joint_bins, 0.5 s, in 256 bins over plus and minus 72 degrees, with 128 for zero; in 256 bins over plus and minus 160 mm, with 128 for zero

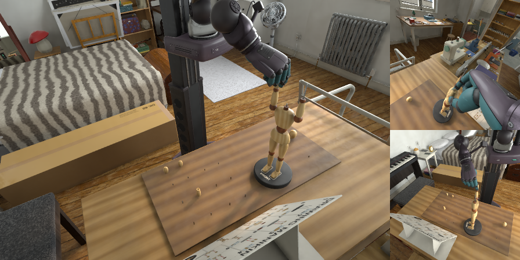R joints 32 32 -13 97 -115 -52 102, 522 -218 387, 2 35 -94, 100 0 3, 3, tips 16 35 124, 15 61 125, 7 45 63, -10 43 55, -22 41 51. Torso joints 880. Base. Camera 763 -793 721, -55 53 -64, 74 67 -8

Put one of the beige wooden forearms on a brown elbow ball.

131 130 128 122 122 125 133 38 128 115 130 127 142 130 128 127 132 128 126 131 128 128 130 128 128 128 128
